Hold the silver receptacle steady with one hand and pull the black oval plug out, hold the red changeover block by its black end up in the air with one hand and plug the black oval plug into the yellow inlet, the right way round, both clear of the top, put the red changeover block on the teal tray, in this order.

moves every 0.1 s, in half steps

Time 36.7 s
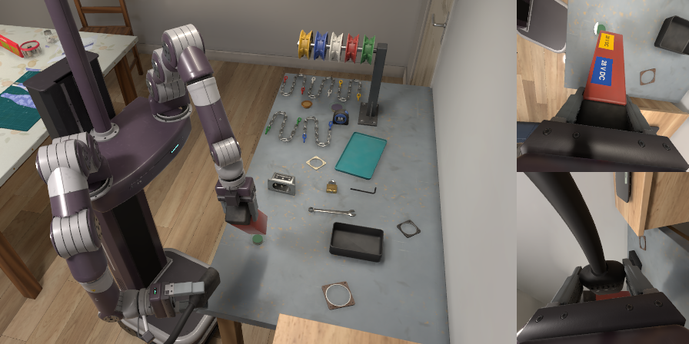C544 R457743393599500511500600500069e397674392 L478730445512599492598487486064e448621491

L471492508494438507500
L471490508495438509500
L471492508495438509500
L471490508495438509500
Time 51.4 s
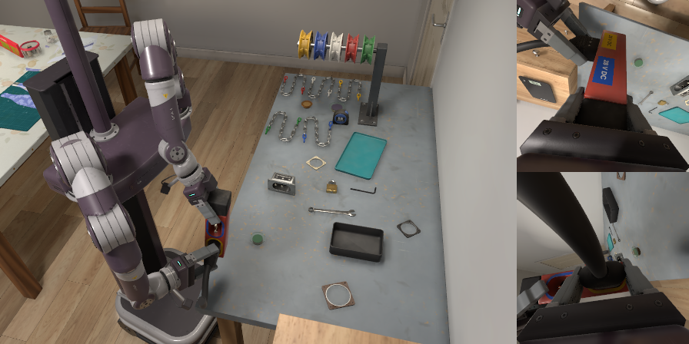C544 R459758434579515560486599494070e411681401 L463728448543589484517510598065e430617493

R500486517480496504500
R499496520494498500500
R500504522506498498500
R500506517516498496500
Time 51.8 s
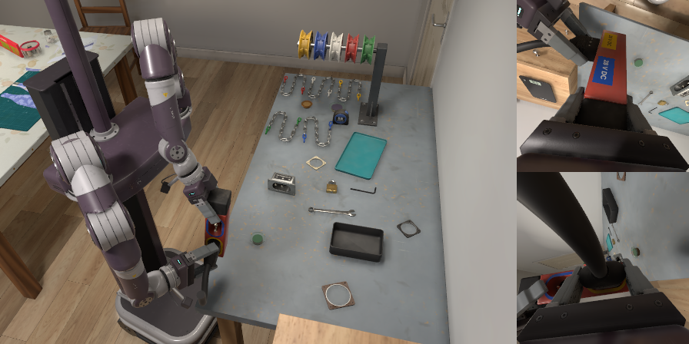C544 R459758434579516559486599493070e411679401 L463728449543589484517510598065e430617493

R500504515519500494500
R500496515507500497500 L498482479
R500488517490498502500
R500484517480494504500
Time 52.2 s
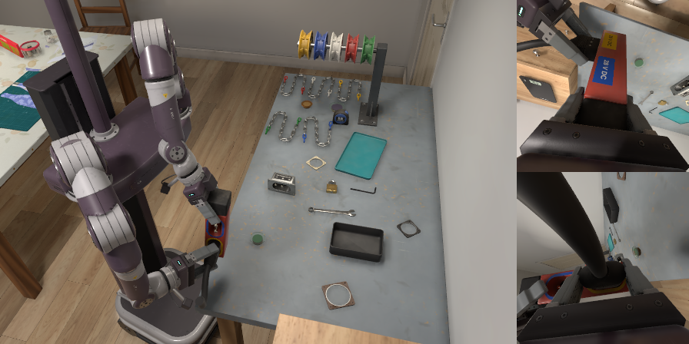C544 R459757434579516559485599493070e411681401 L463728449543589483517510598065e430617493

R500486517480494504500
R501496519494496500500
R499504520506498498500
R500508517516500496500
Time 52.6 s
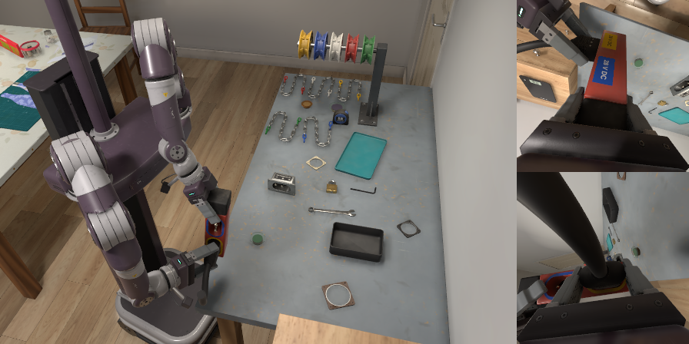C544 R459758435579515559486599494070e411680401 L463728449543589484517510598065e430617493

R500504515519500494500
R500496515506498500500
R500488515488498503500
R500486517480496504500
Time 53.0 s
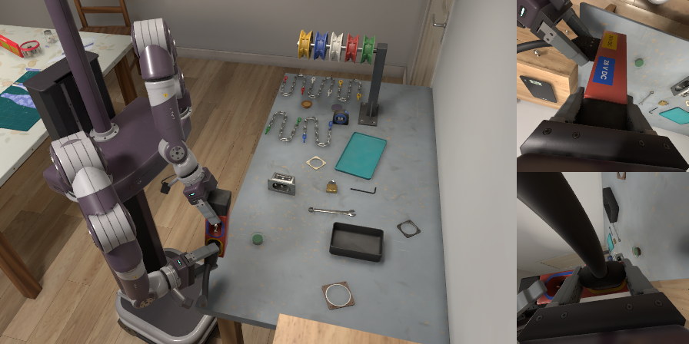C544 R459757435579516559485599493070e411681401 L463728448543589483517511598065e430617493

R500488517480496504500
R500494517492496501500
R501504519506498498500
R501508519516500496500
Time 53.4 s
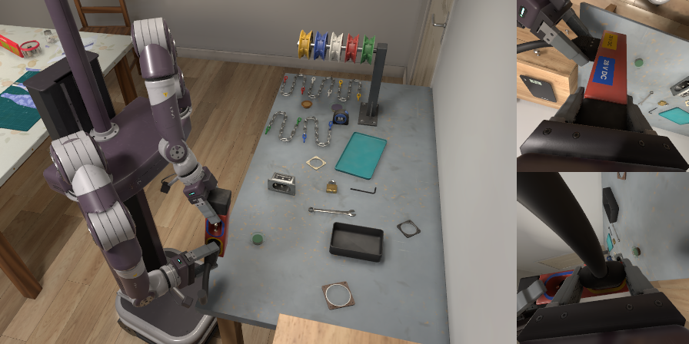C544 R459758435579515559486599494070e411680401 L463728449543589484517510598065e430617493

R500504515518500497500
R500496515506498500500
R500488515490498502500
R500486517480496504500
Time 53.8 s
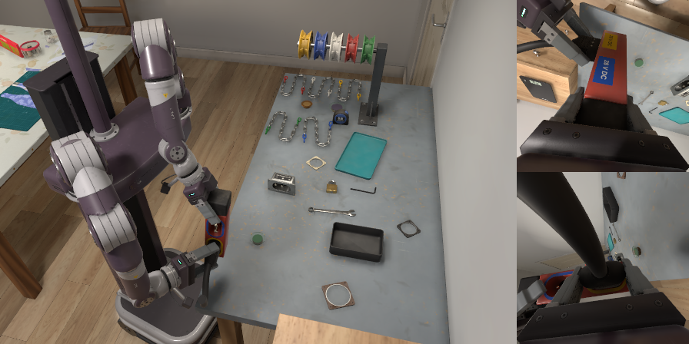C544 R459757435579516559485599493070e412681401 L463728448543589483517511598066e430617493

R500486517480496504500
R501496519492496501500
R501504519504498498500
R500508517514500497500
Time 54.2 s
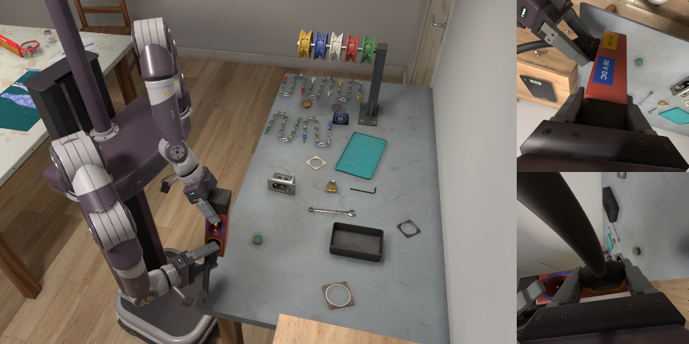C544 R459758436579515559486599494070e412680402 L463728449543589483517510598066e430617493

R500504515517500495500
R500496515506498498500
R500488515490498502500
R500486517480496504500
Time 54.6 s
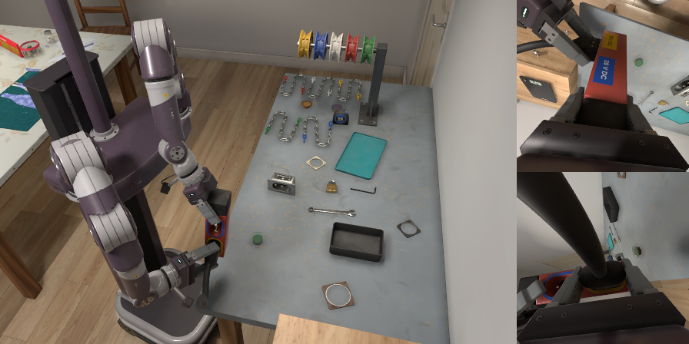C544 R459758436579516559486599493070e412681402 L463728448543589483517511598066e430617493

R500486517480494504500
R499496518492496501500
R501504519504498498500
R500506517514500497500
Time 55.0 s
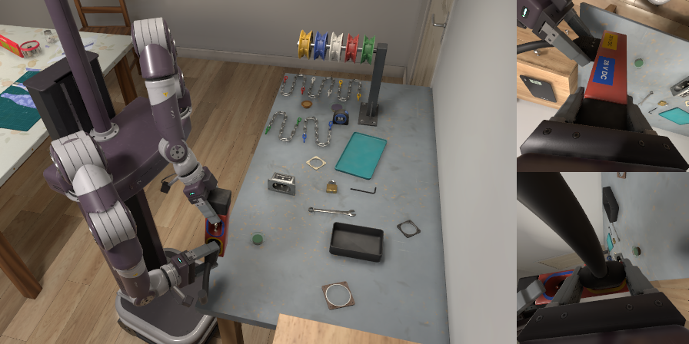C544 R459758436579515559486599494070e412680402 L463728449543589483517510598066e430617493

R500504515517500495500
R500496515506498498500
R500488515490498502500
R500486517480496504500
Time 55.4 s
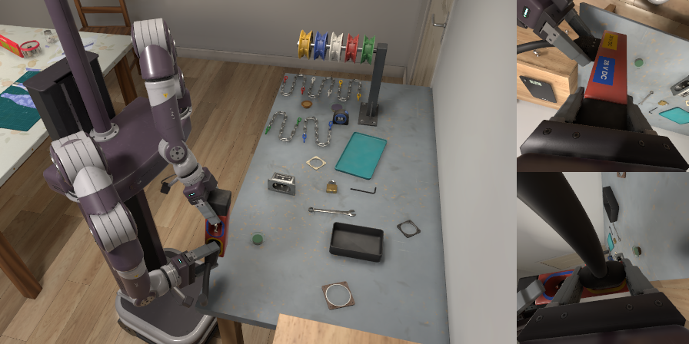C544 R459758436579516559485599493070e412681402 L463728448543589483517511598066e430617493

R502486516480494504500
R499496520492496501500
R499504520504498498500
R500508517514500497500
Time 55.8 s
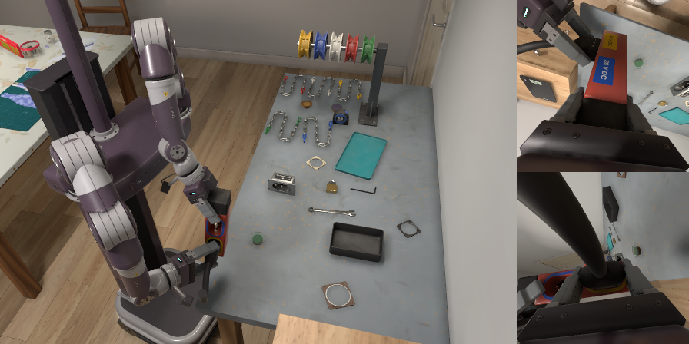C544 R459758436579515559486599494070e412680402 L463728449543589483517510598066e430616493

R500504515517500495500
R500496515506498498500
R500488515488496503500
R500486517480496504500
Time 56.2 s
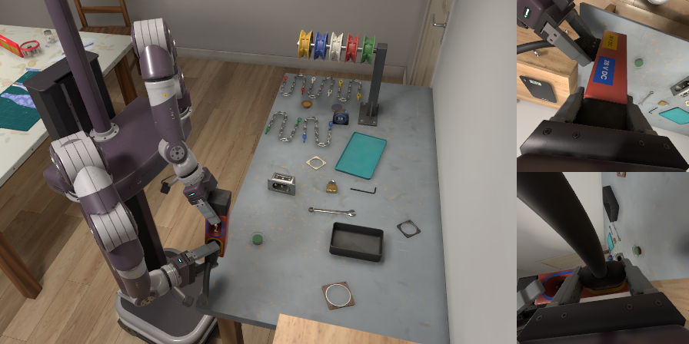C544 R459758436579516559485599493070e412681402 L463728448543589483517511598066e430617493

R500486517480496504500
R499496520492496501500
R501504519504498498500
R500506517513500495500
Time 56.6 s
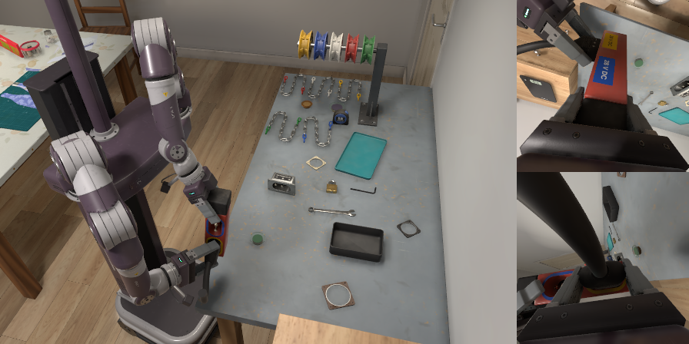C544 R459758437579515559486599494070e412680402 L463728449543589483517510598066e430616493

R500504515517500495500
R500498515512500497500
R500492515500498500500
R500490515494498500500
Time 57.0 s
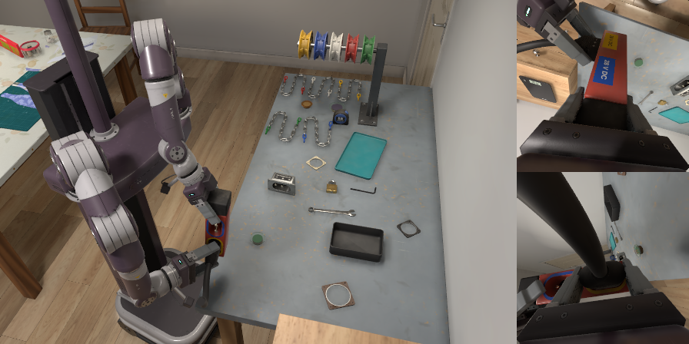C544 R459758437579512559486599497070e412683402 L463728449543589483517510598066e430617493

R500490515490496502500
hold
hold
hold
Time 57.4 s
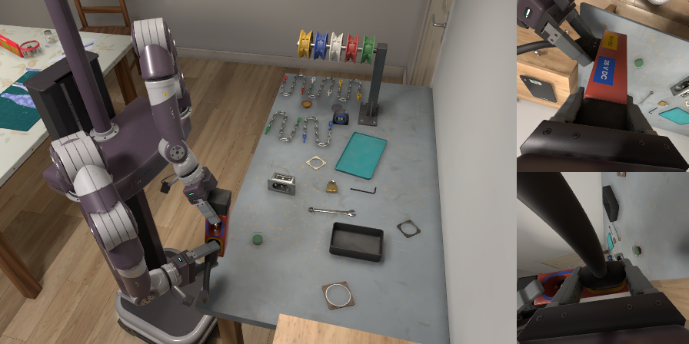C544 R459758437579515559486599494070e412681402 L463728449543589483517511598066e430617493

hold
R500496517
hold
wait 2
R500494515496498500500
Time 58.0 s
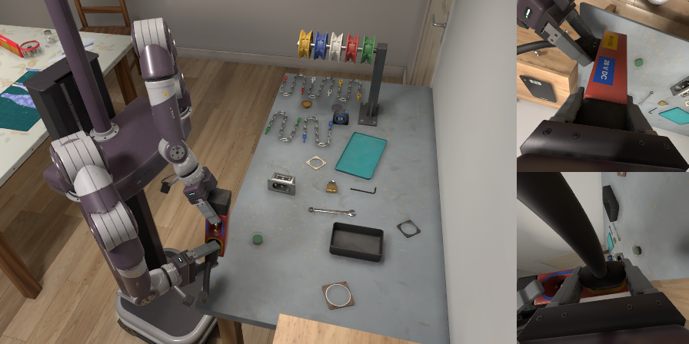C544 R459758437579515560486599494070e412681402 L463728449543589483517511598066e430617493

R500494517492498501500 L498482479
R500492517488496503500 L498480479
R501494519486496502500
R501500519496498500500
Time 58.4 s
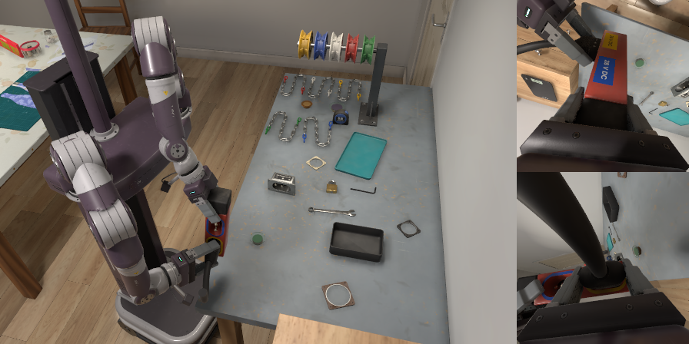C544 R459757436579516559485599493070e412679402 L463727449542589482517512598066e430616494

R499506520506498498500
R499508518514500497500
R500506515520500496500
R500498515507498497500
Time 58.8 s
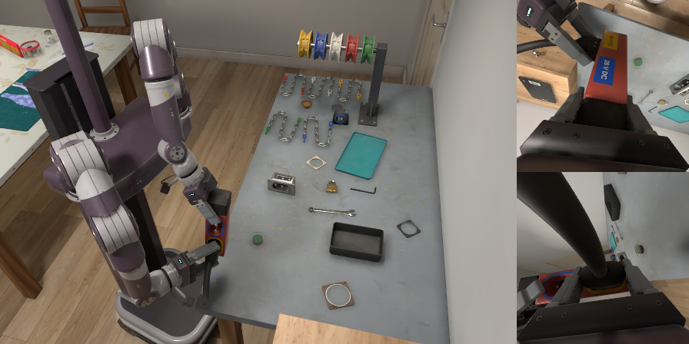C544 R459758437580511560487599499070e412684403 L463728448543589484518509598066e430617493

R501490513490498502500
R499486513480496504500
R500490517478494505500
R500496517492496501500
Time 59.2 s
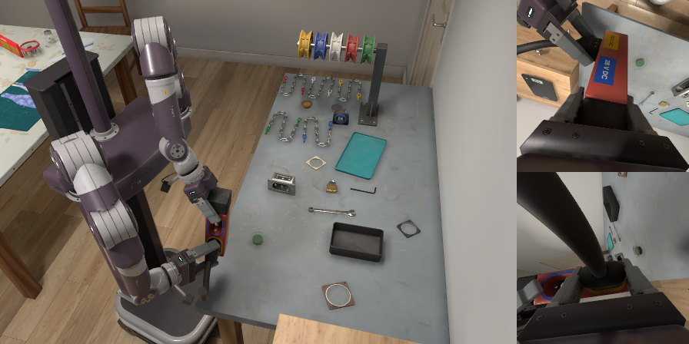C544 R459757437579516559485599493070e412679403 L463727449543589481517513598066e430616494

R499506520504498498500
R500508517514500497500
R500506515517500495500
R499498513506500498500
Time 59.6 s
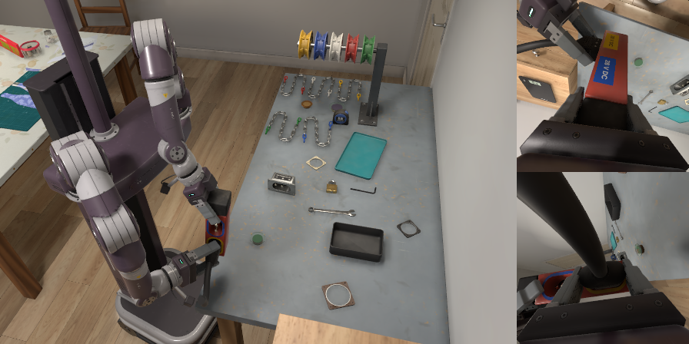C544 R459759438580510560487599500070e412684403 L463728448543589484518509598067e430617493

R499490513490498502500
R500486515480496504500
R499490518478494505500
R500496517490496502500
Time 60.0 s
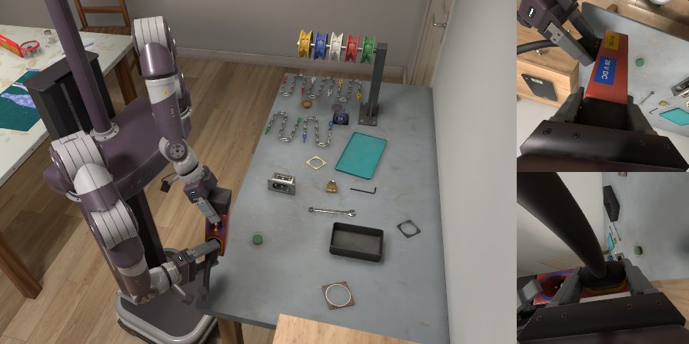C544 R459757437579515559486599494070e412679403 L463727449543589482517512598067e430616494

R499506520504498498500
R500508517513498495500
R500506515517500495500
R499498513506498498500
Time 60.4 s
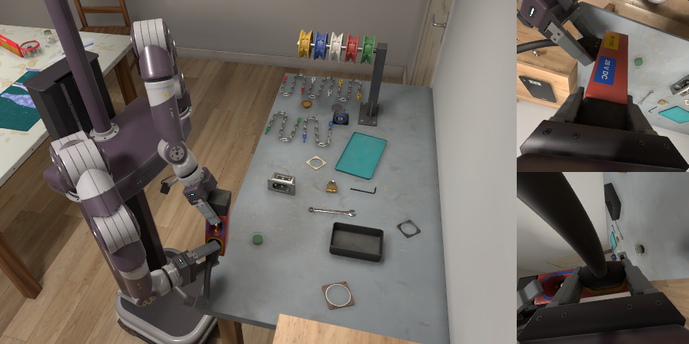C544 R459758438579511560487599499070e412684403 L463728448543589484517509598067e430617493

R499490513490496502500
R500486515480496504500
R499488518476496505500
R500496517490496502500
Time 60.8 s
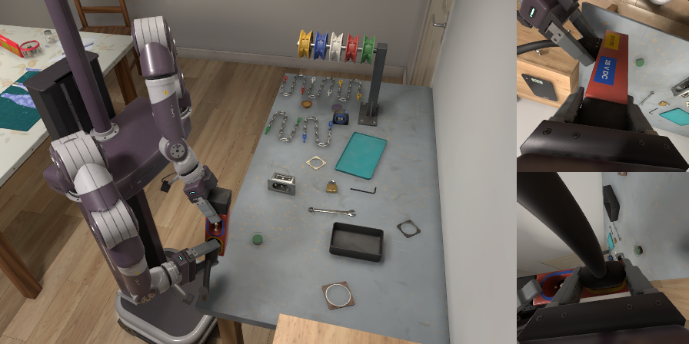C544 R459757438579515559485599495070e412679403 L463727449543589482517512598067e430616495

R499506520504498498500
R500508517513498495500
R500506515517500495500
R499500513510500498500
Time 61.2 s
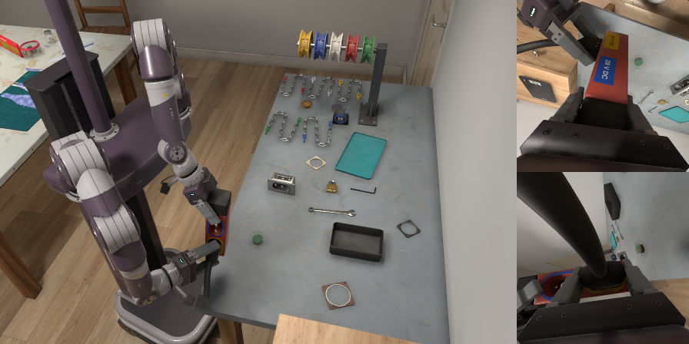C544 R459759438580510560487599501070e413684403 L463728448543589484517509598067e430617493

R499494513500498500500
R499492513494496500500
R500492515492496501500
R500494515492498501500
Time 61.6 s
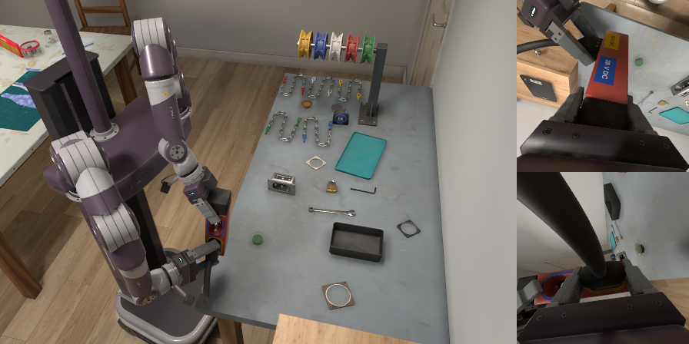C544 R459758438579512560486599498070e413683403 L463727449543589483517511598067e430616493

hold
hold
hold
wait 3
R500496515496496500500
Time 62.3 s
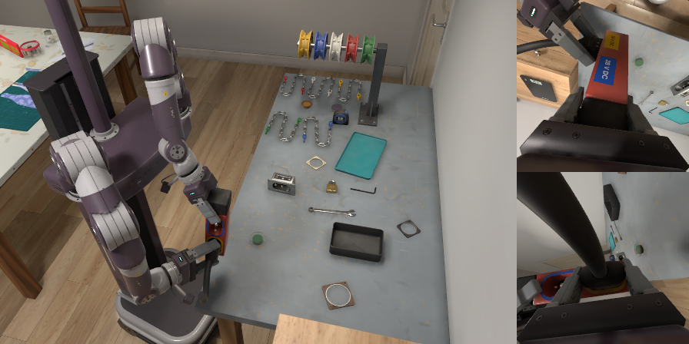C544 R459758438580513559486599497070e413682403 L463727448543589483517511598067e430616494

R500496517492496501500 L498482479
R500494517487496501500
R501494519487496501500 L496482480
R499500520496496500500
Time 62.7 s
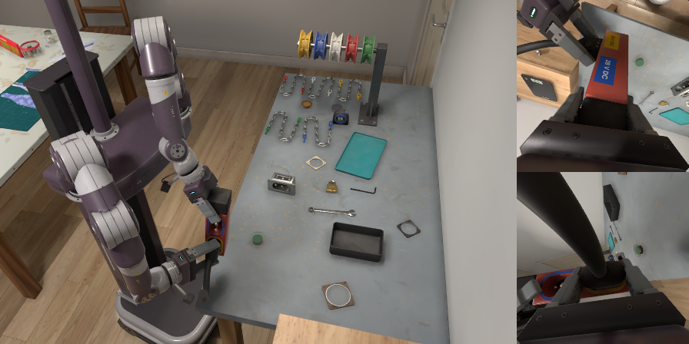C544 R459757438579514559486599495070e413680403 L463727449543589482517512598067e430616494

R499506520507498497500
R500508517516500496500
R499506513520500496500 L499480477
R499500513506500498500
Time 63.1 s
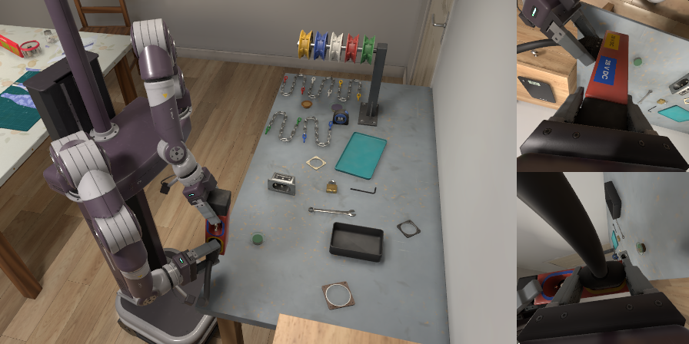C544 R459759439579509560487599502070e413685404 L463728449543589485517508598067e430617492

R500490511492498501500
R499488513482496503500
R500490515477496503500
R500498517494496500500
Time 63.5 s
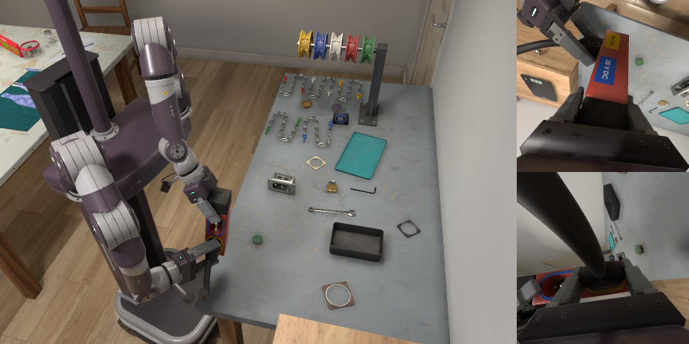C544 R459757438579514559486599496070e413681404 L463727449543589482517512598067e430616494

R500506517506498498500
R500508515516500496500
R499506513517500495500
R499500513506498498500
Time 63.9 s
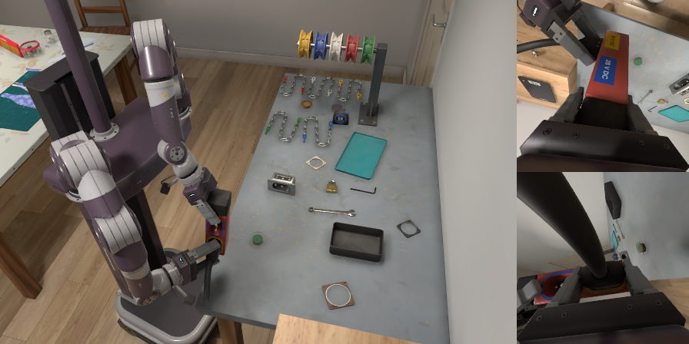C544 R460759439580509560487599502070e413686404 L463728448544589485517508598067e430617492

R499492513492498501500
R499488513482496503500e513466499
R500490515478496505500
R502496514492496501500
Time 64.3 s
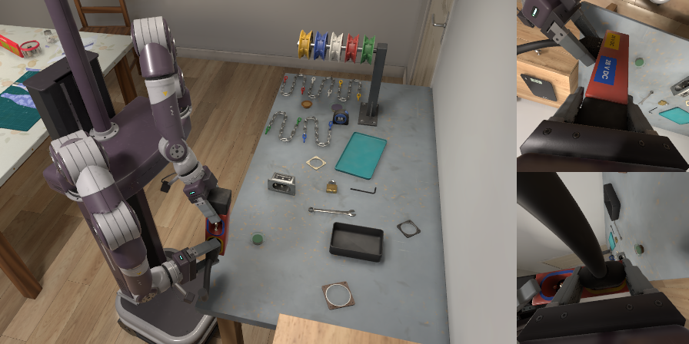C544 R459757439579514559486599496070e413681403 L463727449543589482517512598067e430616494

R500506517506498498500
R500508517516500496500
R500508515520500496500
R499502513510500498500
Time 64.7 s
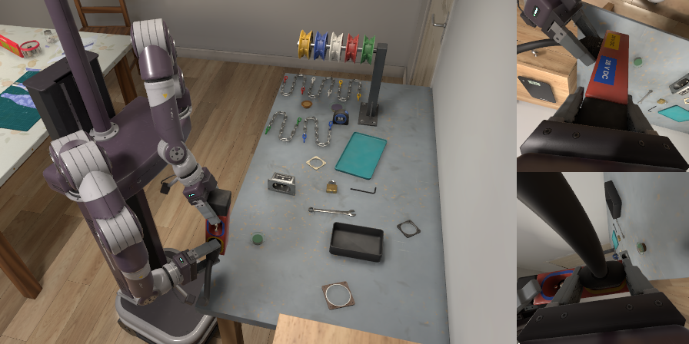C544 R460759440580508560488599503070e414686403 L463728448544589485517508598067e430617492

R500494511502500499500
R498492512496498500500
R499494513494498500500
R499496513494498500500
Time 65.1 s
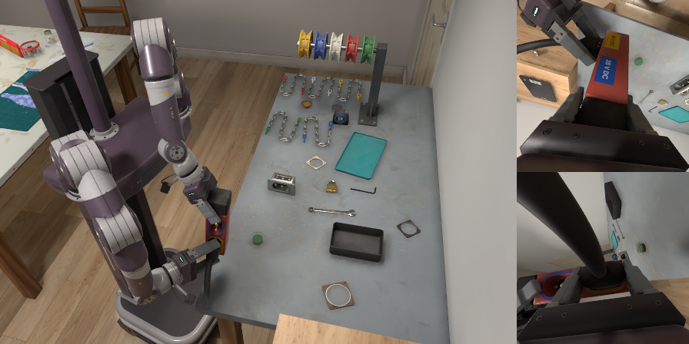C544 R460758439580510560487599501070e414684403 L463727449543589483517510598067e430616493

hold
hold
hold
R500496515490496502500
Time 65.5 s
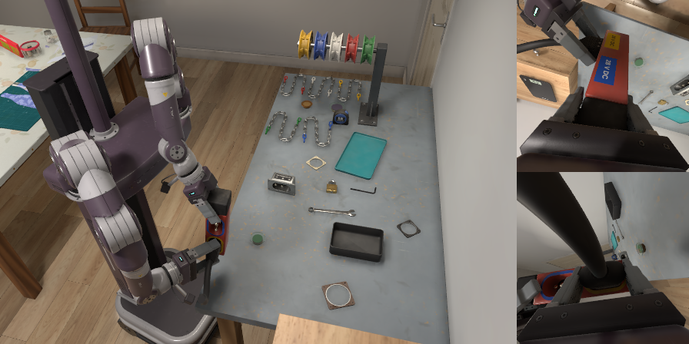C544 R460758439580511559487599500070e414684403 L463727449543589483517510598067e430616493

R500494515484496502500
R502494516484496502500
R501496519486496502500
R500502517494496500500
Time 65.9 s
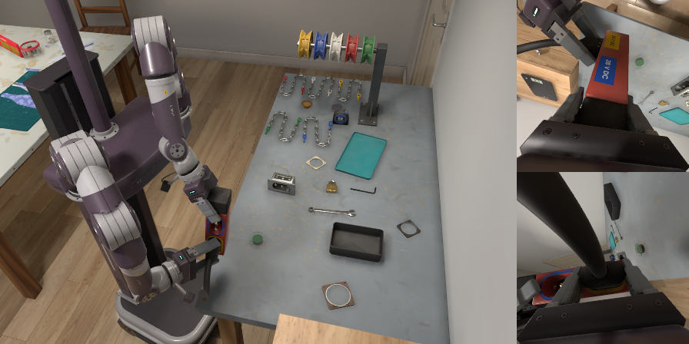C544 R460757439579513559486599497070e414681403 L463727449543589482517512598067e430616494

R500506517504498498500
R500508517512500497500
R500506515516500496500
R498500512510500498500
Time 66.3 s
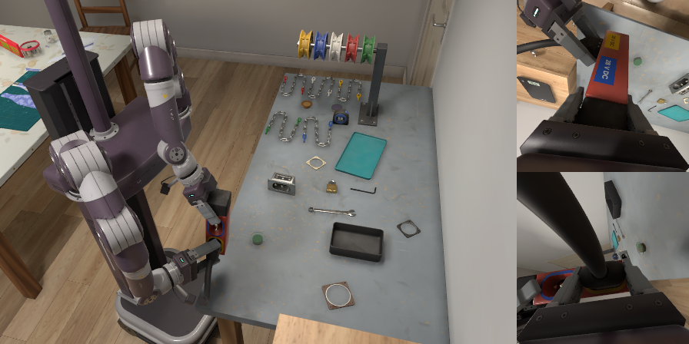C544 R460759440580509560487599502070e414685403 L463728448544589485517508598067e430617492

R499496509502500499500
R500494511498498501500
R498494512496498500500
R497494510494498500500 L497480482482500503500
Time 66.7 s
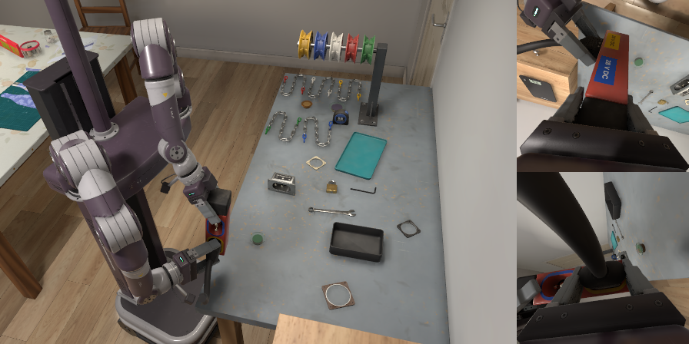C544 R460758439580511559487599500070e414684403 L463727449543589483517510598067e430616493

R499496509 L498482484
R500496504494496500500 L497486488487500501500
R499496503 L496488491492500501500
R498496501494498500500 L497490497496500500500
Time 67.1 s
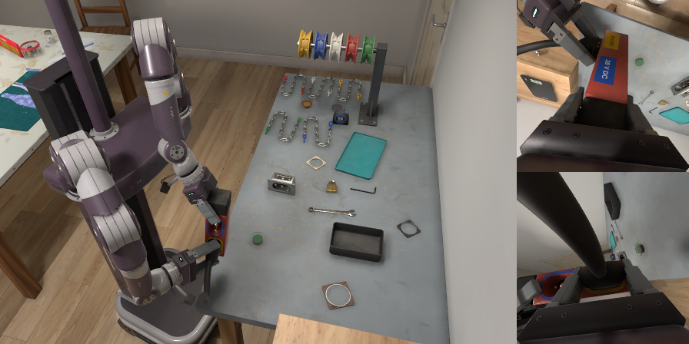C544 R460758438579512560487599498070e413683403 L463727448543589483517511598067e430616493

R497496499494498500500 L498494501498502501500
R497494497494498500500 L498496501500502500490
R497492497 L497496503499502498490
R497492499497498499500 L498498505499502498490
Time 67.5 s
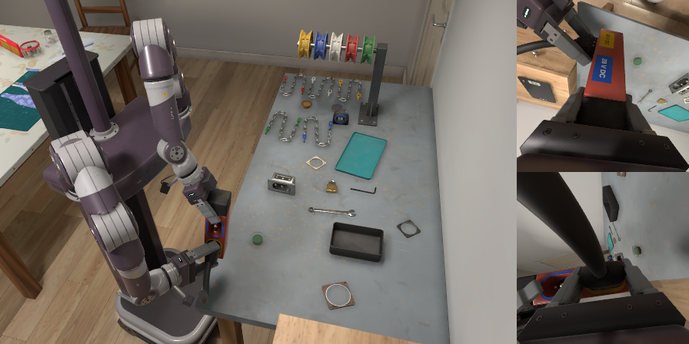C544 R459758437579515559486599494070e412681402 L463727449544589485518508598064e430616493

R497492499 L499498507502502499490
hold
hold
L499500507
R498494501
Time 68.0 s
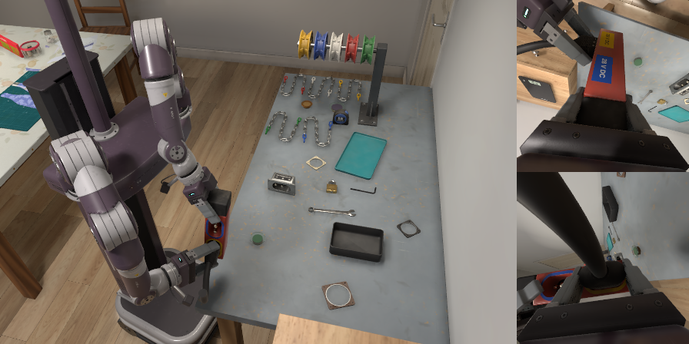C544 R459758437579516559485599493070e412680402 L463727449543589484517509598064e430616493

R499496503497500499500
hold
hold
hold
R499496503
